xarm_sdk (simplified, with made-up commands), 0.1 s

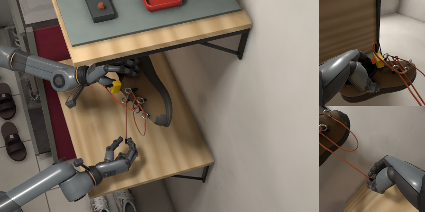R 623 -136 98, 57 82 -1, 82 -57 -1, 13, tips 17 33 122, 25 62 124, 6 63 123, -13 40 66. L 664 -73 334, 85 -49 -17, -18 4 -98, 57, tips 11 -7 123, 26 -77 124, 6 -82 124, -16 -86 121. Camera 323 -1005 1558, 25 53 -81, 93 -36 5
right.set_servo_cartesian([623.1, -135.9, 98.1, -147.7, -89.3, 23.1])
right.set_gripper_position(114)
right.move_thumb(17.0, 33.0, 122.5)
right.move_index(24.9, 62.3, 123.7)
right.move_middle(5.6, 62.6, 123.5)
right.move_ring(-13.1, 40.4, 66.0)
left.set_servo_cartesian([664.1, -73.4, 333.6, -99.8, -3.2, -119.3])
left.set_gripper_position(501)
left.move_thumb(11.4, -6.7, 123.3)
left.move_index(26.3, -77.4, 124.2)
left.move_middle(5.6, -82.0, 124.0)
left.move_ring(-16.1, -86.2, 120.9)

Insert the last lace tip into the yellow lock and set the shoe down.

right.set_servo_cartesian([623.4, -134.8, 99.2, -151.3, -89.3, 26.6])
right.set_gripper_position(160)
right.move_thumb(16.7, 29.5, 123.4)
right.move_index(24.9, 64.0, 124.0)
right.move_middle(5.6, 64.1, 124.3)
right.move_ring(-13.3, 40.3, 66.5)
left.set_servo_cartesian([663.0, -73.2, 335.4, -99.4, -3.2, -119.3])
left.set_gripper_position(372)
left.move_thumb(20.1, -60.6, 107.4)
left.move_index(24.7, -53.0, 117.8)
left.move_middle(5.6, -70.5, 122.2)
left.move_ring(-15.1, -78.4, 120.3)
